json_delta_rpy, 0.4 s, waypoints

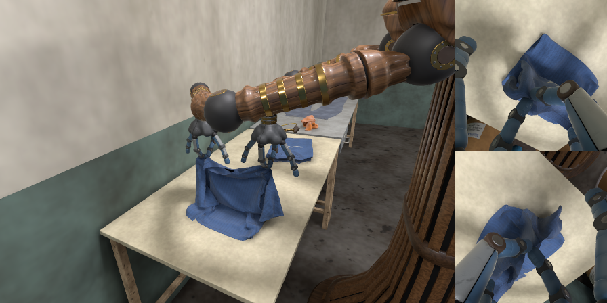R 486 49 1035, 1 1 -100, 18 98 1, 0, tips 0 -10 175, 116 0 177, 0 6 171, -116 0 177. L 778 41 1035, 0 -1 -100, -18 -98 1, 0, tips 0 11 174, 116 0 177, 0 -9 172, -116 0 177. Base. Camera 209 926 1492, 42 -82 -39, -90 -44 -6

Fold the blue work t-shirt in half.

{"right": {"position": {"x": -8.0, "y": -32.8, "z": 28.2}, "rotation": {"roll": -0.5, "pitch": -0.1, "yaw": 1.0}, "thumb": {"thumb_x": 0.0, "thumb_y": 16.3, "thumb_z": -11.5}, "index": {"index_x": -0.2, "index_y": 0.0, "index_z": 0.1}, "middle": {"middle_x": 0.4, "middle_y": -20.1, "middle_z": -15.6}, "ring": {"ring_x": -0.5, "ring_y": 0.0, "ring_z": 0.1}}, "left": {"position": {"x": -0.8, "y": -35.2, "z": 28.5}, "rotation": {"roll": 0.1, "pitch": 0.1, "yaw": 1.1}, "thumb": {"thumb_x": 0.0, "thumb_y": -15.6, "thumb_z": -10.4}, "index": {"index_x": 0.0, "index_y": 0.0, "index_z": 0.1}, "middle": {"middle_x": 0.0, "middle_y": 23.1, "middle_z": -17.1}, "ring": {"ring_x": 0.4, "ring_y": 0.0, "ring_z": 0.2}}}
